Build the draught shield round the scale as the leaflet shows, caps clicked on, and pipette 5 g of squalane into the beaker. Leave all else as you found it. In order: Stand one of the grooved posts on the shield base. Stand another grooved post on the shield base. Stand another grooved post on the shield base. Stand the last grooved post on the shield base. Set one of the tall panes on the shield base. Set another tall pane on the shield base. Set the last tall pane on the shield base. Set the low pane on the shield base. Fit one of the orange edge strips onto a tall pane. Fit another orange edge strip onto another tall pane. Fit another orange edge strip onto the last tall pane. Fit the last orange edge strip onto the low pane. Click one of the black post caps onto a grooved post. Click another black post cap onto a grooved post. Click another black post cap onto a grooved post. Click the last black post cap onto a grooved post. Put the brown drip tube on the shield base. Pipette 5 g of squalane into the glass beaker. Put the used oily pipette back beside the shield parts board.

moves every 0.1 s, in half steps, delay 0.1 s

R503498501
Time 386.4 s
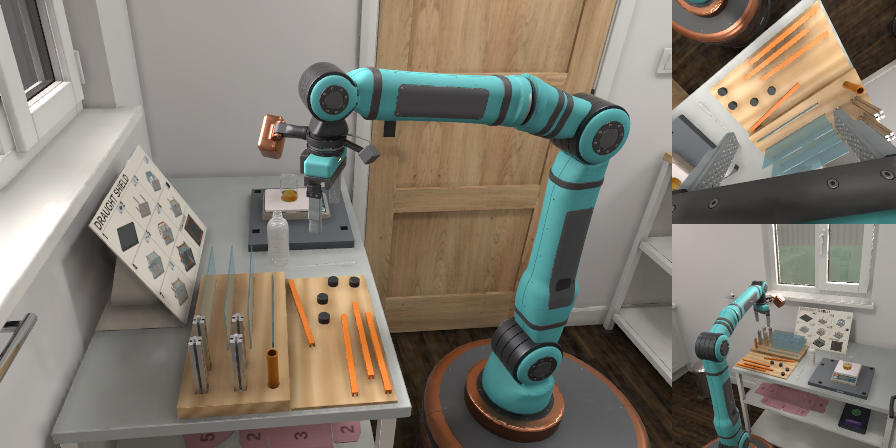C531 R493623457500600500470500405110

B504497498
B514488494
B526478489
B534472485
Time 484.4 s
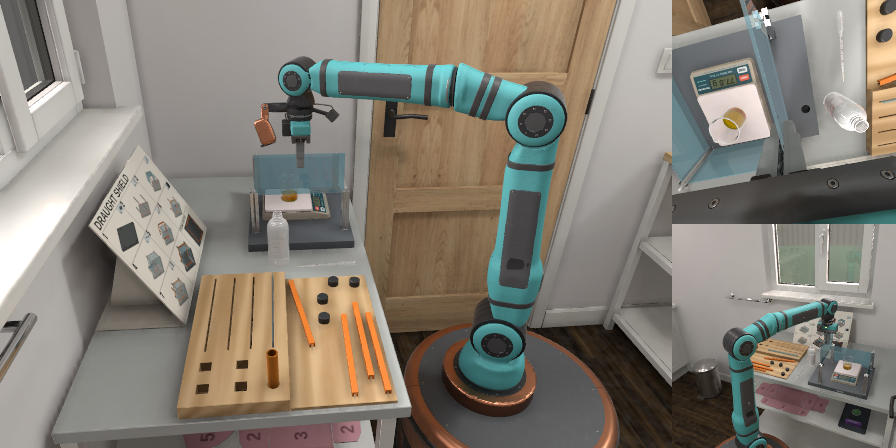C531 R478644560500600500509500400003

R502536500
R502556500
R502564498
R502568498
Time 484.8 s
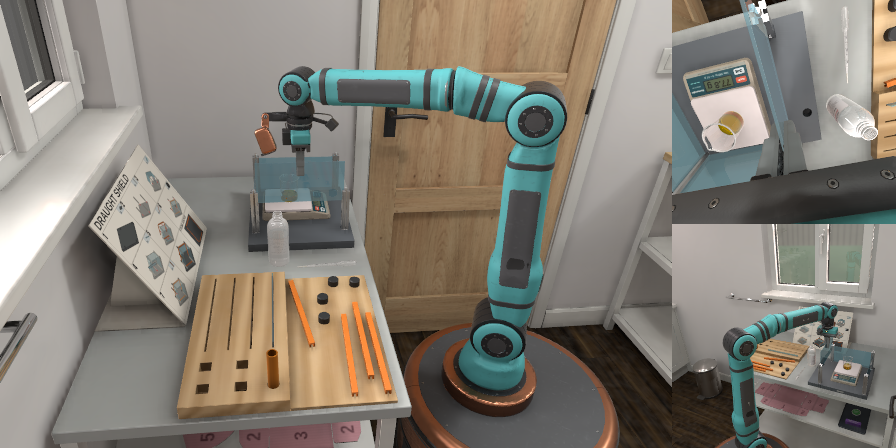C531 R477651560500600500509500400003

R502570498
R502570500
R502566500
R502552500
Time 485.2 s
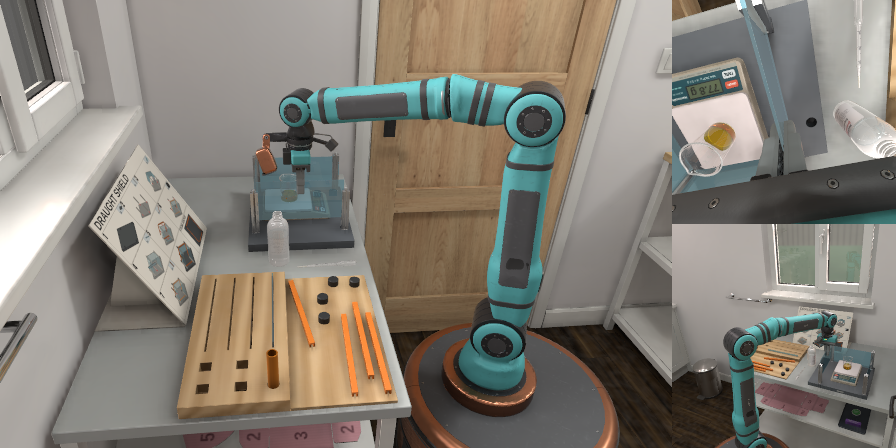C531 R477666560500600500509500400003

R502536498
R502520498
R500512498
hold
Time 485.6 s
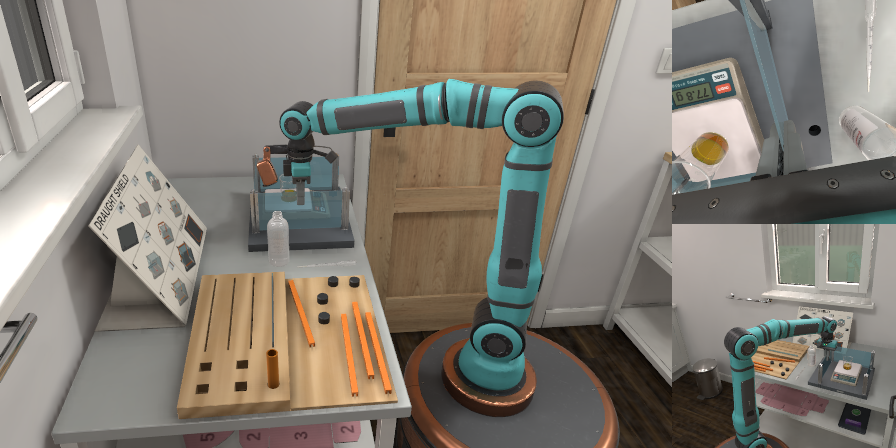C531 R478672560500600500509500400003

R502500500
hold
hold
hold
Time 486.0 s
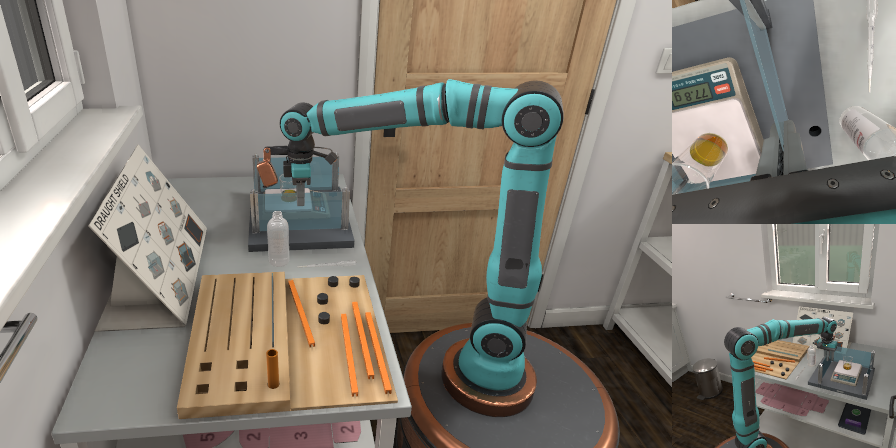C531 R478672560500600500509500400003

R500498498500500500518
hold
hold
hold
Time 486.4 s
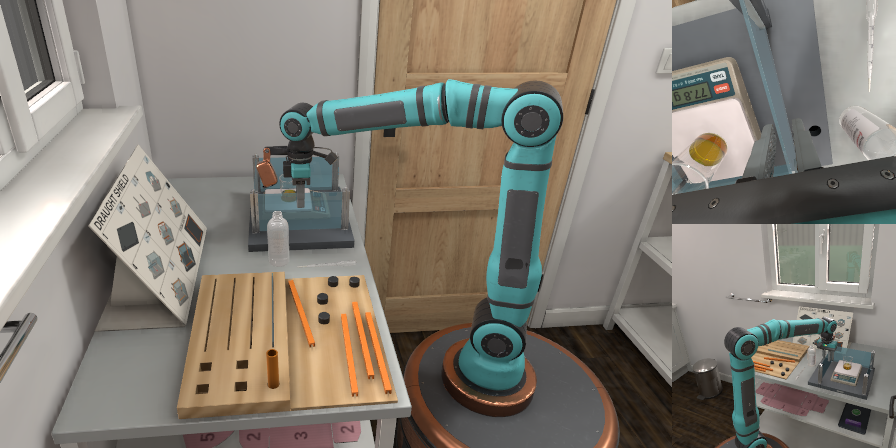C531 R477672560500600500509500400021

hold
hold
R502478500
R502456498500502500500
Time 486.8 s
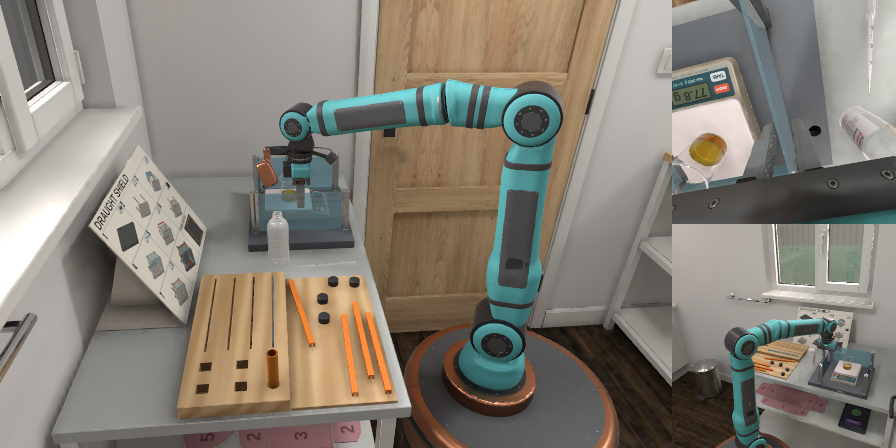C531 R477672560500600500509500400021

R499430484500508500500
R497422464500518500500
R495438437500530500500
R493464420500540500500
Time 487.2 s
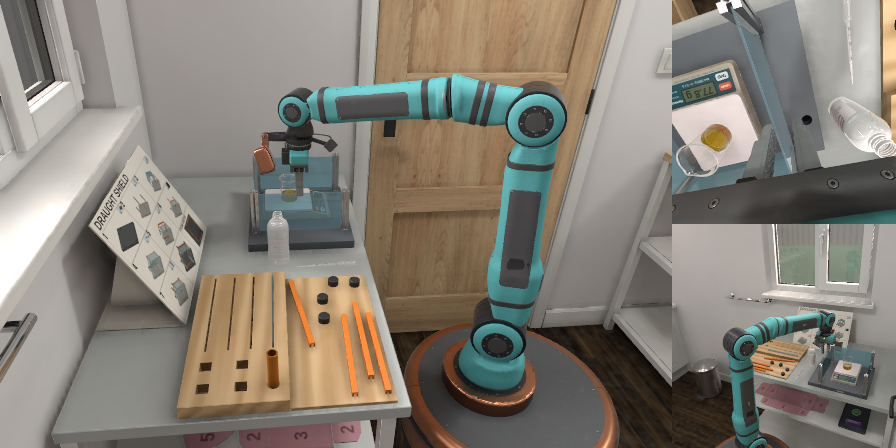C531 R477660556500600500502500400021

R491484408500544500500
R488492405500544500500
R489496405500544500500
R489498406500546500500
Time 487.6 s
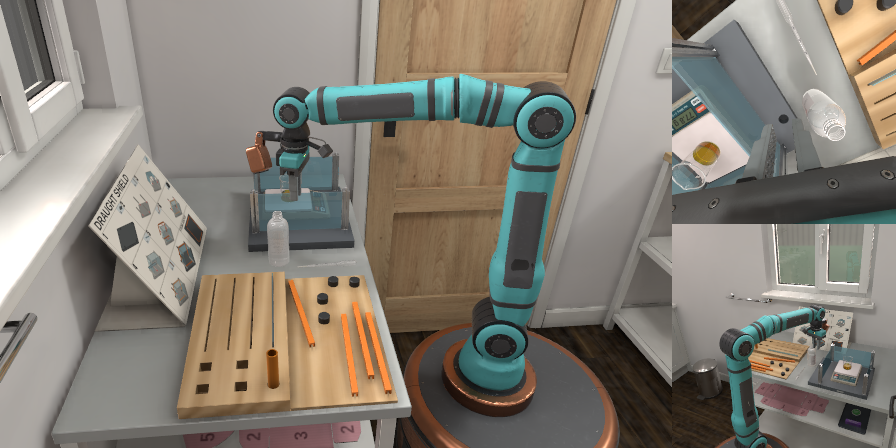C531 R474657537500600500471500404021

R490498407498546501500
R490498407498546501500
R491500407498546501500
R490506406500546500500
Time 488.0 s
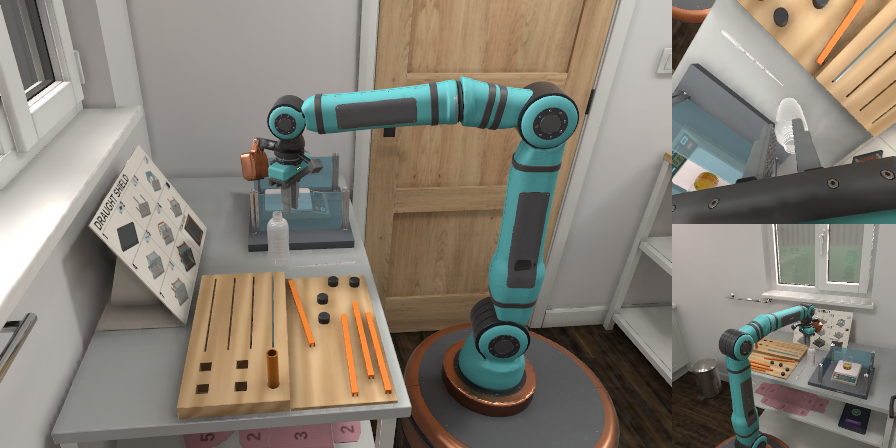C531 R472657520500600500444500417021

R490518410500542500500
R490528416498540501500
R492534426499536501500
R493534432497534500500
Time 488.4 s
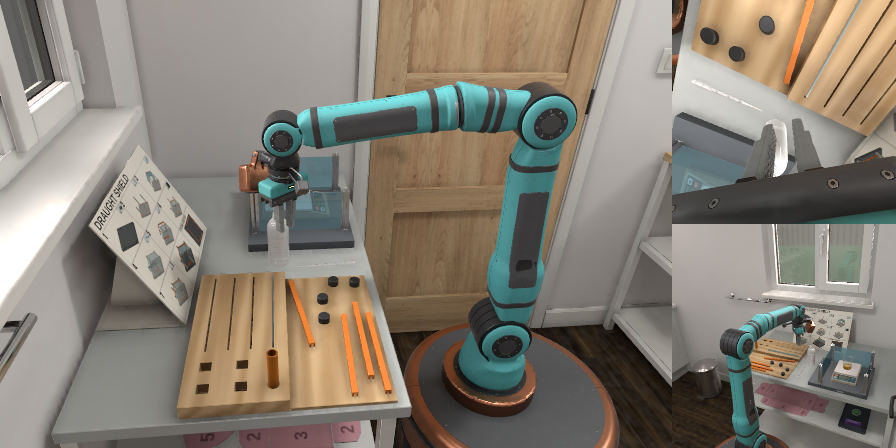C531 R470662504500600500424500435021

R495536435498532499500
R495536435500532500500
R494534435500532500500
R492534436499530502500
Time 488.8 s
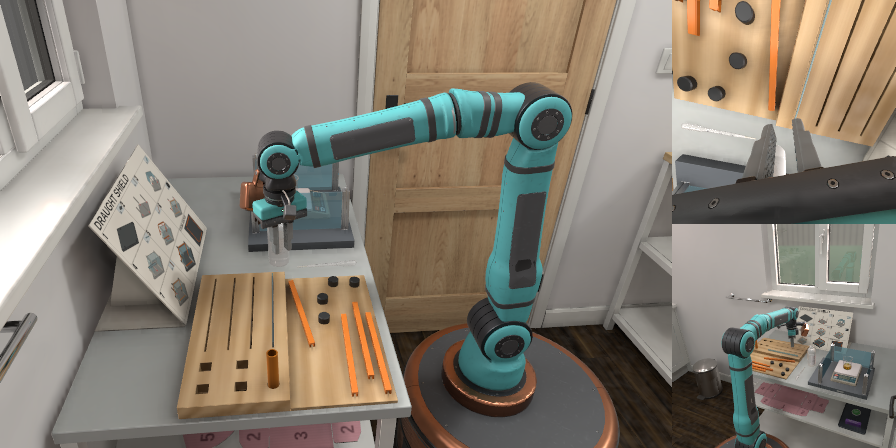C531 R469668494500600501414500450021

R494534437499530502500
R493534437499532502500
R495534437498532499500
R494534436498532499500
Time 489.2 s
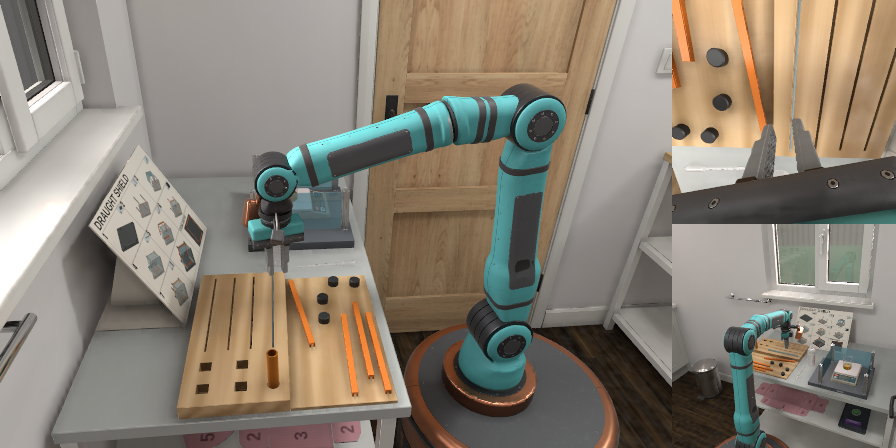C531 R467675482500600500405500468021

R494534438500530500500
R496530441500528500500
R496522456500522500500
R498514473498514500500
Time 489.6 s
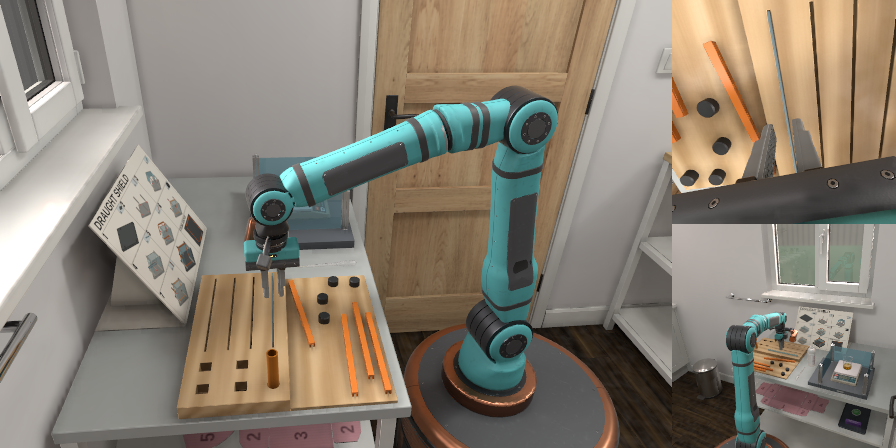C531 R466682469500600501401500488021

R500506486
hold
hold
hold
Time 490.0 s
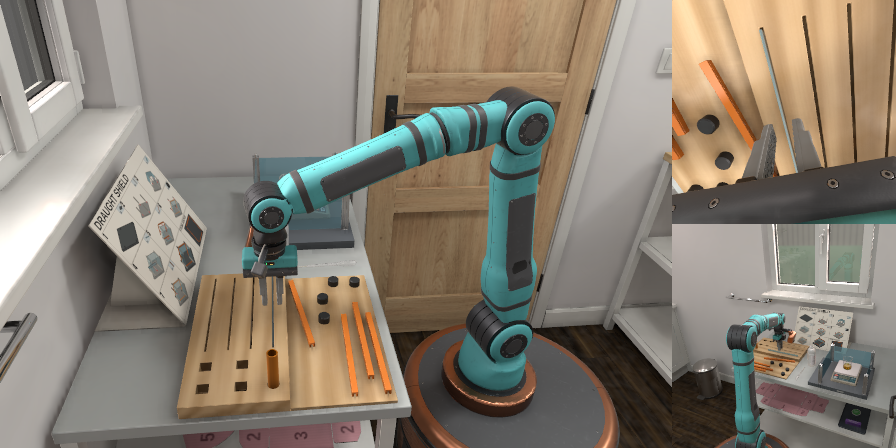C531 R465683467500600500400500491021

hold
hold
R504496502
R504496504
